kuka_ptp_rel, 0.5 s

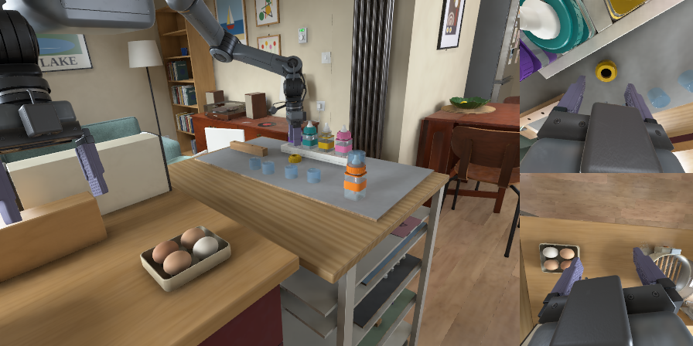R joints -12 -8 20 130 -12 -97 -10, 385 -342 279, 33 -9 -94, -2 -100 9, 94. L joints -19 52 11 79 -70 -33 101, 271 576 100, 0 0 -100, 62 -78 0, 74. Torso joints 714. Base. Camera 805 -491 436, -52 77 -37, 84 53 -7

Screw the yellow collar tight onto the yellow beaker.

L: PTP_REL {A1 3.31, A2 -5.77, A3 1.87, A4 -6.27, A5 2.48, A6 -4.36, A7 15.52}
